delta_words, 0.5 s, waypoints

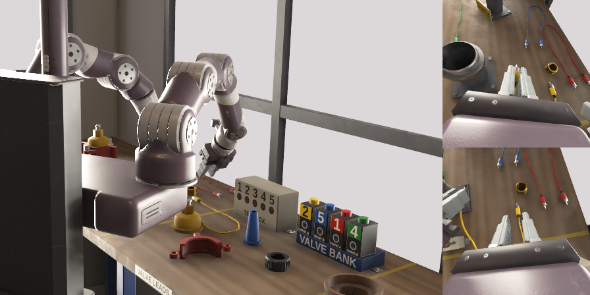R -29 518 1883, -35 77 54, 83 -1 55, 27. L -187 529 1884, -24 57 79, 96 0 29, 13. Base. Camera 631, 1 23 97, 100 -3 0

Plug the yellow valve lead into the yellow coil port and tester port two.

R down 19 near 1 tipaway 0 L left 7 up 2 near 1 cw 1 close 13 B500500500
